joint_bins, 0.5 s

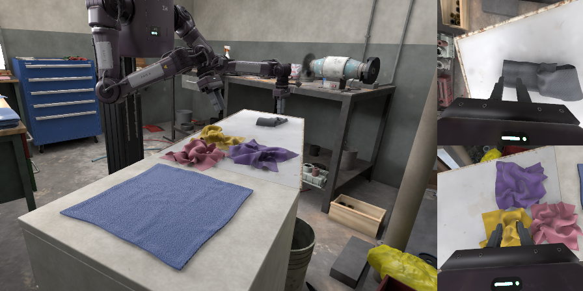R joints 4 9 -23 119 -36 -93 61, 473 -81 946, 48 0 -88, 0 -100 0, 33. L joints 38 19 19 50 -59 -86 20, 593 423 854, 6 1 -100, -20 -98 -3, 25. Torso joints 786. Base. Camera 910 -1006 1160, -40 85 -34, 90 44 4

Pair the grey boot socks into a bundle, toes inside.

128 128 128 128 128 128 128 77 140 135 106 91 153 145 110 58 128 128 128 128
